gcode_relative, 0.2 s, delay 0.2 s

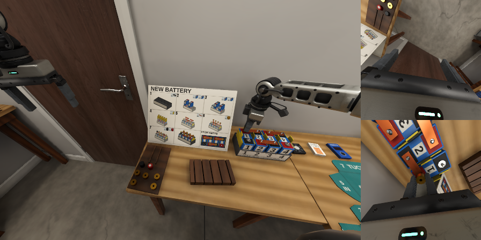R 462 -398 122, 0 0 -100, -81 59 0, 23. L 490 320 322, 0 0 -100, 0 100 0, 110. Base. Camera 122 -15 535, 73 -13 -67, -17 -98 0

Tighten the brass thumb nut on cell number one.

T1 G91 G1 X0.2 Y0.4 Z0.1 A0.0 B0.0 C24.8 S38.0
